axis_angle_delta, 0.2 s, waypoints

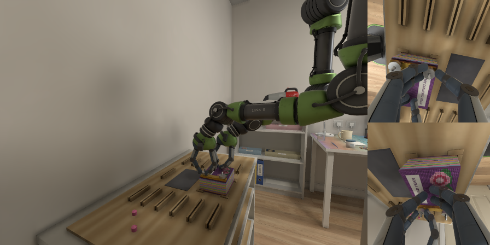R 449 45 87, 18 39 -90, -98 4 -18, 3, tips 0 -11 145, 12 10 147, -12 10 146. L 481 136 92, -1 0 -100, 99 10 -1, 16, tips 0 21 145, 12 -10 145, -12 -16 146. Base. Camera 241 731 357, 48 -87 -11, -88 -48 -3

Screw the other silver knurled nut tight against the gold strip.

right position: -0.1 -0.2 -0.8; rotation: -0.28 0.95 -0.17 0.4; gripper: 1.2; thumb: 0.0 -0.1 0.0; index: 0.0 1.7 0.6; middle: 0.0 0.0 0.0
left position: -0.1 -0.1 0.0; rotation: -0.02 0.00 1.00 31.5; gripper: 2.0; thumb: 0.0 0.1 0.0; index: 0.0 -0.2 0.0; middle: 0.0 -0.2 0.0
base: 0.0 0.0 0.0
